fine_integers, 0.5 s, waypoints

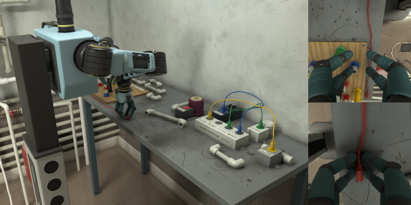R 338 99 866, 0 0 -100, 100 3 0, 10, tips 18 -13 131, 19 13 131, -19 14 132, -19 -14 132. L 367 337 978, 0 2 -100, -100 -1 0, 24, tips 19 20 131, 19 -20 131, -19 -20 131, -19 20 131. Base. Camera -322 -1155 1511, 51 77 -38, 83 -56 -2
33844,9902,86557,-21811,-22565,0,1000,1822,-1325,13089,1857,1295,13127,-1857,1400,13160,-1857,-1430,13173,36693,33731,97829,-22205,22085,236,2381,1857,1996,13120,1857,-2004,13128,-1857,-2031,13073,-1857,2018,13108,0,0,0

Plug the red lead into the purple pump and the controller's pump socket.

33864,9909,86500,-21809,-22565,-8,0,1822,1453,11458,1857,-2695,10232,-1857,-2897,9996,-1857,2865,9983,36708,33723,97825,-22205,22086,233,2381,1857,1993,13123,1857,-1983,13124,-1857,-2060,13057,-1857,1977,13113,-1,2,0
